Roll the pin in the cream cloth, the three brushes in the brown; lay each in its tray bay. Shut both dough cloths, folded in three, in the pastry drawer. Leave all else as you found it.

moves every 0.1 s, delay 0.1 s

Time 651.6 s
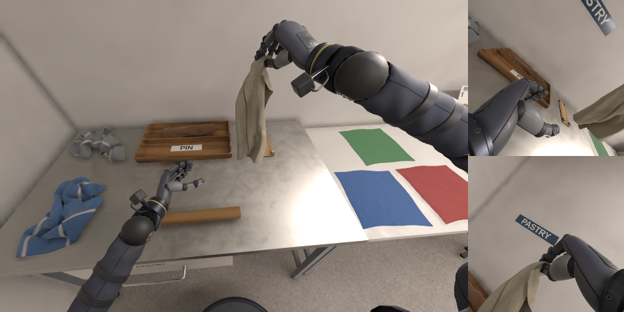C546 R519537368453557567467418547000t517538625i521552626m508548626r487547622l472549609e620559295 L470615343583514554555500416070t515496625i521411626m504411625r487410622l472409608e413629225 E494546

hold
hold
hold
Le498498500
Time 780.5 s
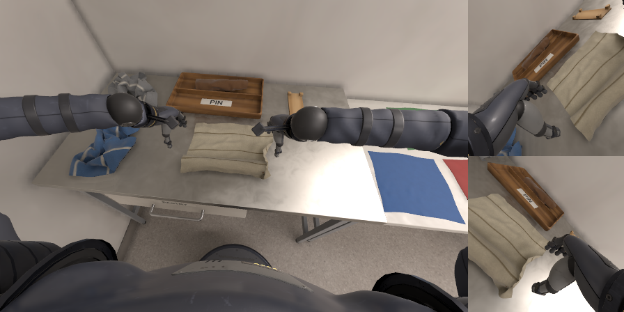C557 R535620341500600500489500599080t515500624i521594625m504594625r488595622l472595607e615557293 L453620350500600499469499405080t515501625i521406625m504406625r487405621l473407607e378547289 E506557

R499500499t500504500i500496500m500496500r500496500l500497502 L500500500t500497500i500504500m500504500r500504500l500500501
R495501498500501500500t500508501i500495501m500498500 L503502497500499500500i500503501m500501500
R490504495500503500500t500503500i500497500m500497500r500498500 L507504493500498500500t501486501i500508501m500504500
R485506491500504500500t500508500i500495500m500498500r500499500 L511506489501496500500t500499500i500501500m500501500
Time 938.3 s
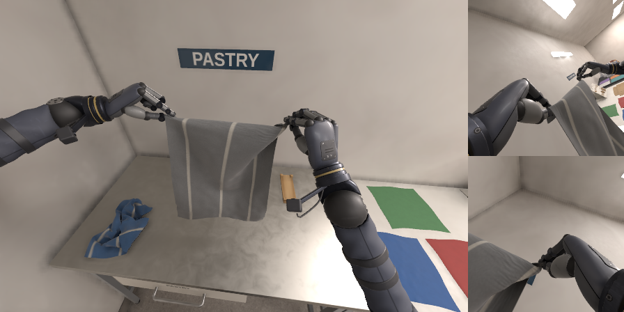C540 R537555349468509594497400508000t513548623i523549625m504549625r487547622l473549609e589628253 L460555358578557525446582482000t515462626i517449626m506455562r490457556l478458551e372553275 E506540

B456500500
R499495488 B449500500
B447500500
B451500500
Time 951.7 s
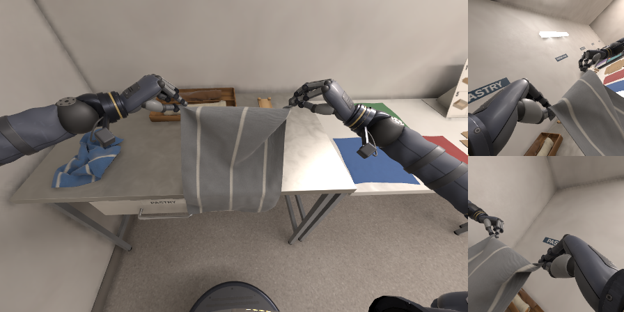C549 R544569360423540549466408522000t513548622i523549625m504550625r487547622l473549609e631581266 L467569357561565545448576461000t515462626i517449626m506455562r490457556l478458551e371552268 E497549

R499524521500506499500 L499523522500496501500
R499523521500505499500 L499523522499496501500
R499522522499505498500 L499522522499496501500
R499521522498505498500 L499521522499496502500
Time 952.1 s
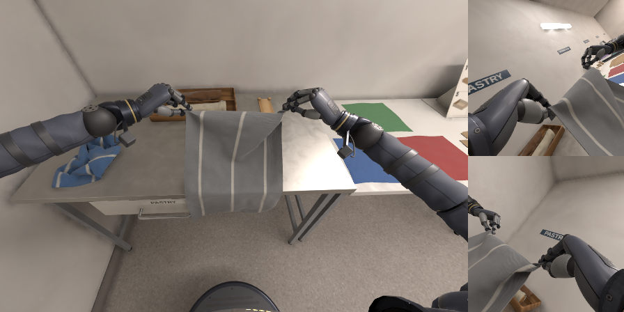C549 R543580370428542555466409525000t513548622i523549625m504550625r487547622l473549609e626587270 L467579367557566548449575457000t515462626i517449626m506455562r490457556l478458551e375559275 E497549

R499521522497504498500 L500522521499496501500
R499522522497503497500 L500522521500495501500
R499521521498504497500 L499522522500495501500
R499521521498504497500 L499521522499496501500
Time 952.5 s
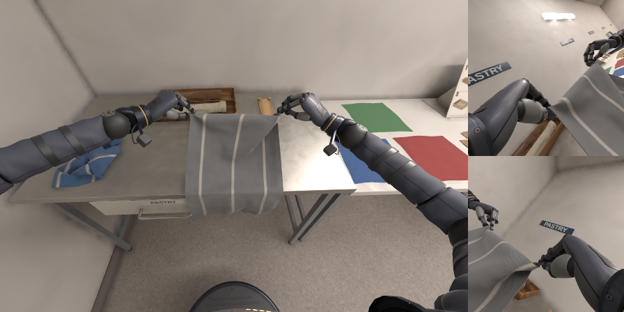C549 R543589380433547557464412530000t513548622i523549625m504550625r487547622l473549609e621590276 L467589377553568551451573453000t515462626i517449626m506455562r490457556l478458551e379565280 E497549

R499522521498504497500 L500522521499496501500
R499522521498504498500 L500522521500495501500
R499522521497504498500 L499523521499495501500
R498522521497504497500 L499523520499496501500
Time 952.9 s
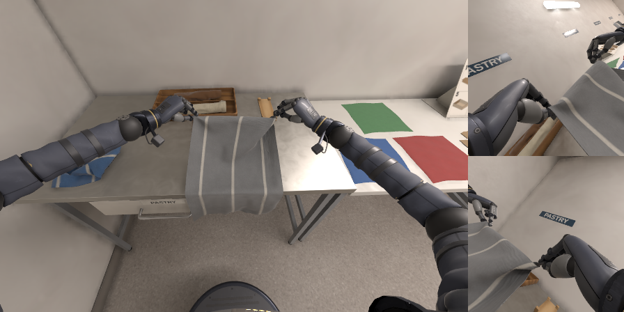C549 R543599390438551559463414536000t513548622i523549625m504550625r487547622l473549609e615593282 L466599387549569553453572449000t515462626i517449626m506455562r490457556l478458551e385572285 E497549

R499522521498504497500 L500522520500496501500
R499522520498503497500 L500522521500495500500
R499522521498504497500 L500523521499495500500
R499522521497505497500 L499523520499495501500
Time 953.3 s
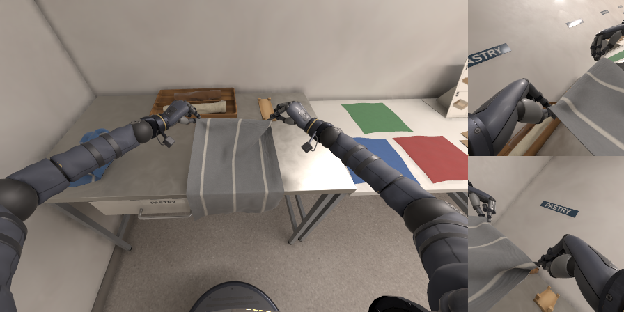C549 R542609399443556560461417540000t513548622i523549625m504550625r487547622l473549609e609595288 L466610396545570555456571445000t515462626i517449626m506455562r490457556l478458551e392579290 E497549

R498522520496505497500 L499523520500495501500
R498522520496505497500 L500523520501495500500
R498523520496506496500 L500523520501494500500
R499523520496506496500 L500523520500494500500
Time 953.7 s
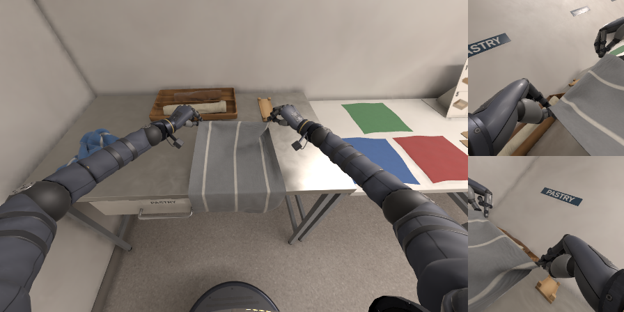C549 R542620408450562561461421548000t513548622i523549625m504550625r487547622l473549609e601596294 L466620406540571558460571442000t515462626i517449626m506455562r490457556l478458551e402587294 E497549

R499522519496506497500 L500522519500494500500
R499519515496505497500 L500519515500495500500
R499512511497503498500 L500513510500497500500
R500505506499502499500 L499506505
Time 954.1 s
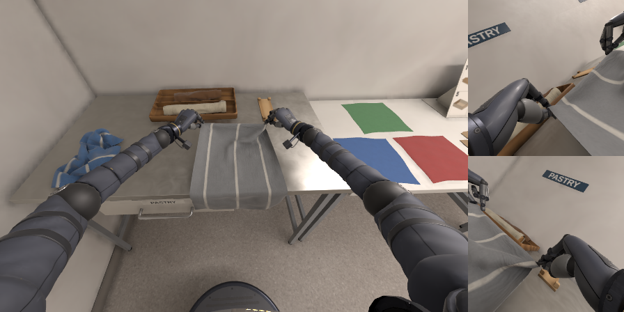C549 R541629416458568560461426555000t513548622i523549625m504550625r487547622l473549609e592597300 L466629413536571561464571439000t515462626i517449626m506455562r490457556l478458551e414594297 E497549

hold
hold
R500500499
L500500500
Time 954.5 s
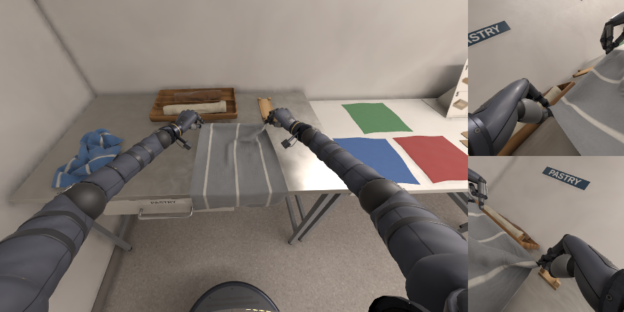C549 R541630417459568561462427556000t513548622i523549625m504550625r487547622l473549609e590596301 L465630414536571561465571439000t515462626i517449626m506455562r490457556l478458551e416594298 E497549

hold
hold
hold
hold
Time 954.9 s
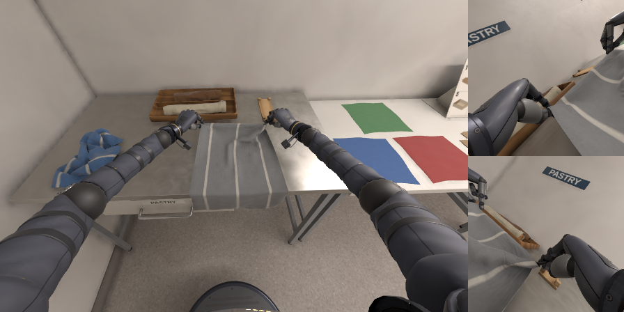C549 R541630417459568561462427556000t513548622i523549625m504550625r487547622l473549609e590596301 L465630414535571561465571439000t515462626i517449626m506455562r490457556l478458551e416594297 E497549

hold
hold
hold
hold
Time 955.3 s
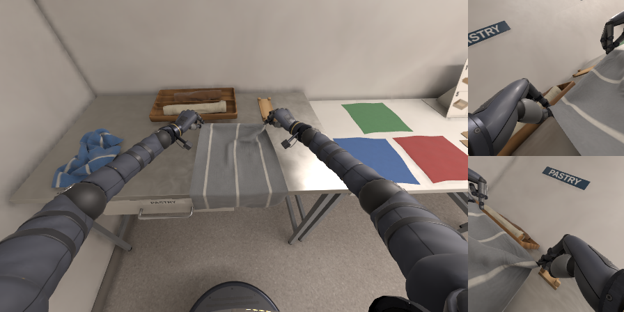C549 R541630417459568561462427556000t513548622i523549625m504550625r487547622l473549609e590596301 L465630414535571561465571439000t515462626i517449626m506455562r490457556l478458551e416594297 E497549

hold
hold
R500499502 L500498502
R500498504 L500496504
R499496506 L500494507
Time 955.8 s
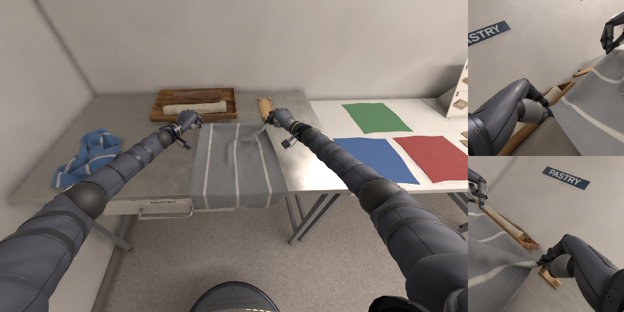C549 R541630417459568561462427556000t513548622i523549625m504550625r487547622l473549609e589596301 L465630414535571561465571439000t515462626i517449626m506455562r490457556l478458551e416594298 E497549

R499496507 L499492509500499501500
R499496507 L499491510
R500495507 L500492510
R500495507 L500491510
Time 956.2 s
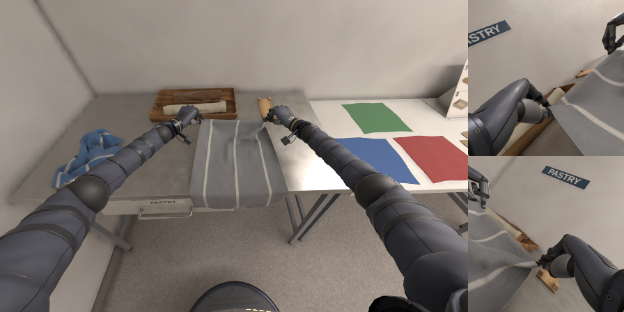C549 R541628420459568561462427556000t513548622i523549625m504550625r487547622l473549609e587594304 L465627418534571562465571439000t515462626i517449626m506455562r490457556l478458551e418591301 E497549

R499496507 L500491509
R499496506 L499493507
R500497505 L500496505
L500497503
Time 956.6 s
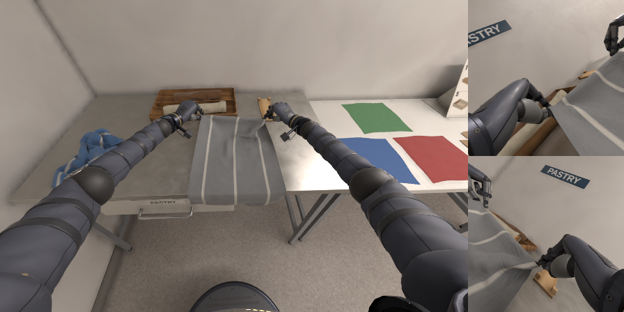C549 R541627423459568561462427556000t513548622i523549625m504550625r487547622l473549609e583592307 L465623422534571561465570439000t515462626i517449626m506455562r490457556l478458551e422587304 E497549

hold
hold
hold
hold
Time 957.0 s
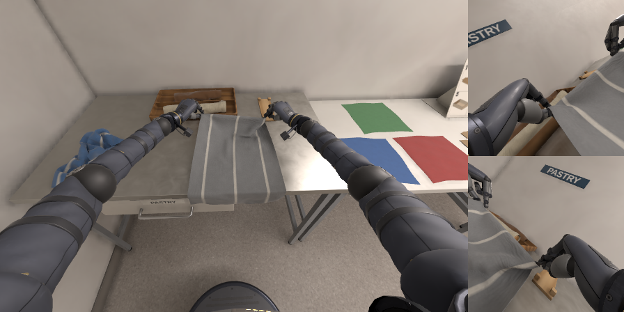C549 R541626424459568561462427556000t513548622i523549625m504550625r487547622l473549609e583591307 L465622423534571562465571439000t515462626i517449626m506455562r490457556l478458551e423587305 E497549

hold
hold
hold
hold
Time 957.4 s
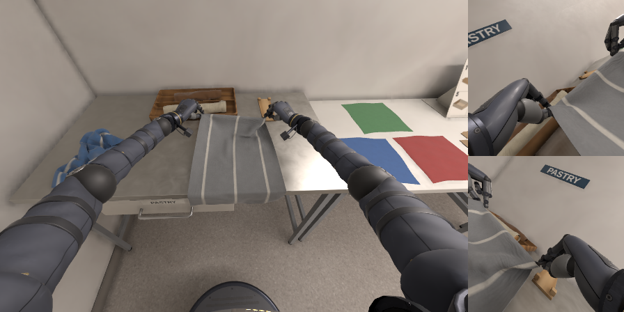C549 R541626424459568561462427556000t513548622i523549625m504550625r487547622l473549609e583591307 L465623423534571562465571439000t515462626i517449626m506455562r490457556l478458551e423587305 E497549

hold
hold
hold
hold
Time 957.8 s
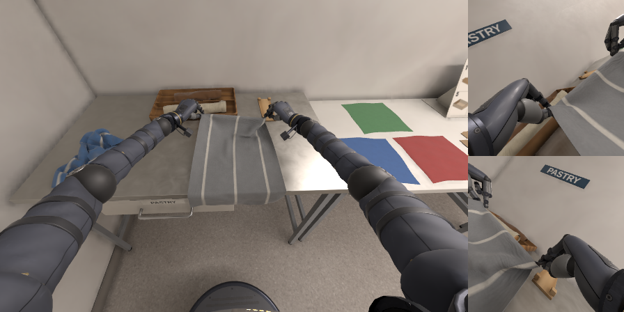C549 R541626424459568561462427556000t513548622i523549625m504550625r487547622l473549609e583591307 L465623423534571562465571439000t515462626i517449626m506455562r490457556l478458551e423587304 E497549

hold
hold
hold
hold
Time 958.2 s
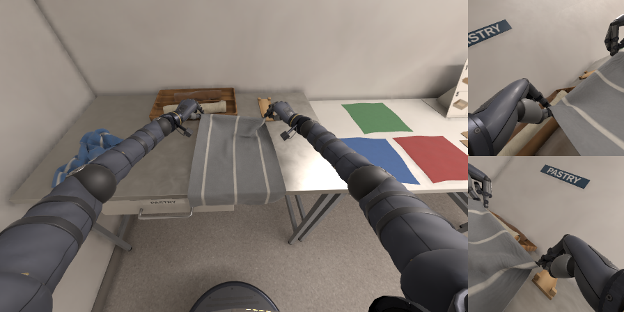C549 R541626424459568561462427556000t513548622i523549625m504550625r487547622l473549609e583591307 L465623423534571562465571439000t515462626i517449626m506455562r490457556l478458551e423587304 E497549

hold
hold
hold
hold
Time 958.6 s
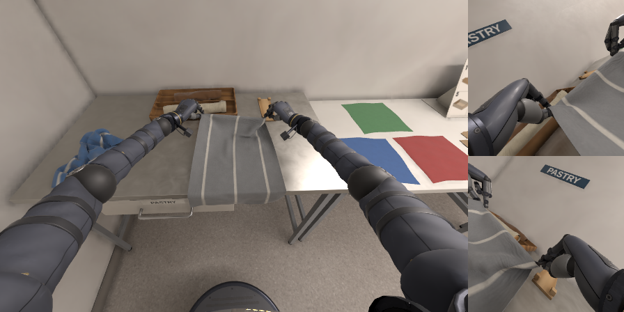C549 R541626424459568561462427556000t513548622i523549625m504550625r487547622l473549609e583591307 L465623423534571562465571439000t515462626i517449626m506455562r490457556l478458551e423587304 E497549

hold
hold
hold
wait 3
R500497500 L500497500
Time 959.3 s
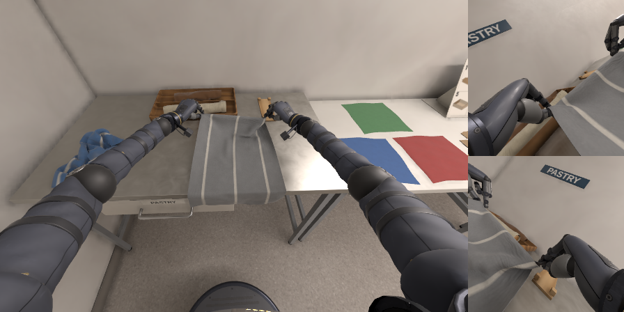C549 R541626424459568561462427556000t513548622i523549625m504550625r487547622l473549609e583591307 L465623423534571562465571439000t515462626i517449626m506455562r490457556l478458551e423587304 E497549

R500494500 L500495500
R500489501 L499491499
R500487501 L499489499
R500486501 L499488500500500499500
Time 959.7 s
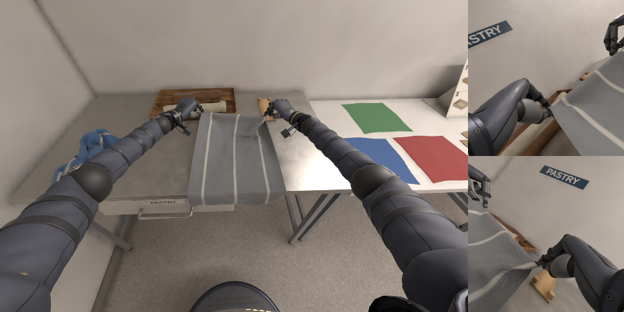C549 R541623424459568561462427556000t513548622i523549625m504550625r487547622l473549609e584590307 L465620423534571562465571439000t515462626i517449626m506455562r490457556l478458551e421586304 E497549

R500486502 L500488500
R500486502 L500489500
R500486501499500499500 L500489499
R500488500 L500491499
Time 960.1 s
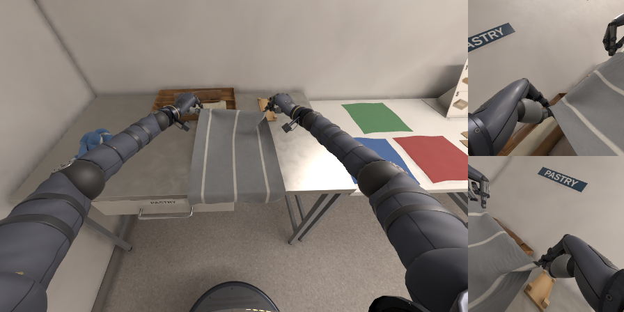C549 R541617425459568560462427556000t513548622i523549625m504550625r487547622l473549609e587587308 L465615423535571562465571439000t515462626i517449626m506455562r490457556l478458551e418583304 E497549

R500492500 L500493500
R500496500 L499497500
L500499500
hold
